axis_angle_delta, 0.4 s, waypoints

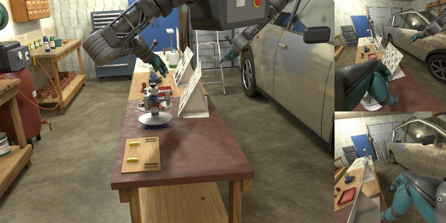R 393 -491 316, 66 15 -73, 23 -97 1, 44, tips 15 6 125, 15 87 126, 7 44 74, -10 41 66. L 364 29 344, -36 -32 -87, -66 75 -1, 46, tips 15 -16 124, 23 -78 125, 6 -78 125, -10 -40 66. Base. Camera -783 1052 704, 70 -63 -34, -68 -73 -6

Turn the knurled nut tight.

right position: 0.0 0.0 0.0; rotation: -0.35 0.01 -0.94 0.3; gripper: 4.5; thumb: 0.0 0.0 0.0; index: 0.0 0.0 0.0; middle: 0.0 0.0 0.0; ring: -0.1 0.0 -0.1
left position: -1.3 0.4 0.5; rotation: -0.45 0.70 0.56 3.1; gripper: 4.7; thumb: 0.0 0.0 0.0; index: 0.0 0.0 0.0; middle: 0.0 0.0 0.0; ring: 0.0 0.0 -0.1
